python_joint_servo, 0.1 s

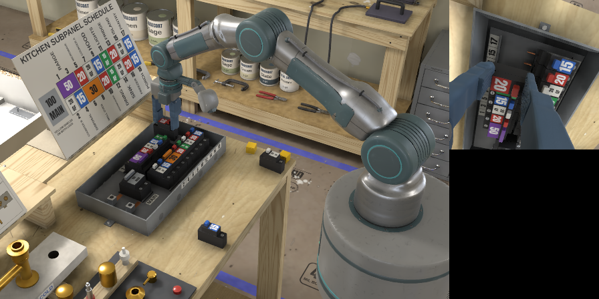R joints 11 63 60 0 57 -101, 736 -144 967, 0 -1 -100, -100 1 0, 45. Torso joints 312. Base. Camera -150 1102 2065, 39 -68 -62, -87 -49 0
arm.servo_j([0.199, 1.095, 1.048, -0.007, 0.993, -1.758])
arm.gripper.move(0.045)
torso.move(0.312)
base.move(0.000, 0.000, 0.000)

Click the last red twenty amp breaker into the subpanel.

arm.servo_j([0.199, 1.114, 1.061, 0.000, 0.956, -1.762])
arm.gripper.move(0.035)
